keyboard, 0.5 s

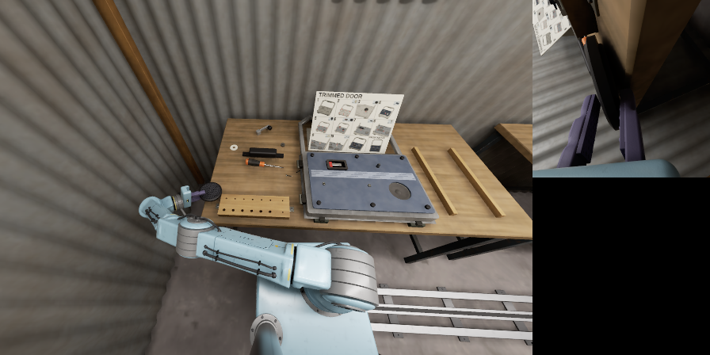R -299 728 402, 81 34 48, -29 94 -18, 22. Base. Head 0 55. Camera 739, 0 82 57, 100 0 0

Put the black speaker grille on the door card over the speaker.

> d3 r16 w2 x5
